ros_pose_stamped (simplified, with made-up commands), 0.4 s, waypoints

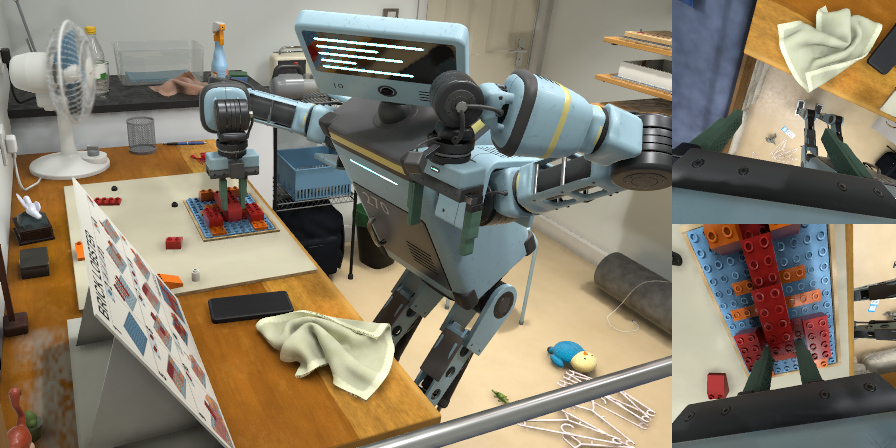R 405 -210 60, 0 0 -100, -98 19 0, 30. L 333 385 226, 0 0 -100, 0 -100 0, 110. Base. Camera 973 1022 645, -52 -74 -42, -83 55 5
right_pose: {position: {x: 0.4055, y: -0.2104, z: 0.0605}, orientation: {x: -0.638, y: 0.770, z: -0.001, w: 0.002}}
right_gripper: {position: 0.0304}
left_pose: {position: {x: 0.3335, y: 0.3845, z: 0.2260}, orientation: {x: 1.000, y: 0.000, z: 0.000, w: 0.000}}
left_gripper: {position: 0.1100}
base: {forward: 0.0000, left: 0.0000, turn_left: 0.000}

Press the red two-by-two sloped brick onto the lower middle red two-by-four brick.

right_pose: {position: {x: 0.4055, y: -0.2104, z: 0.0499}, orientation: {x: -0.638, y: 0.770, z: 0.001, w: 0.000}}
right_gripper: {position: 0.0003}
left_pose: {position: {x: 0.3331, y: 0.3843, z: 0.2267}, orientation: {x: 1.000, y: 0.000, z: 0.000, w: 0.000}}
base: {forward: 0.0000, left: 0.0001, turn_left: 0.000}
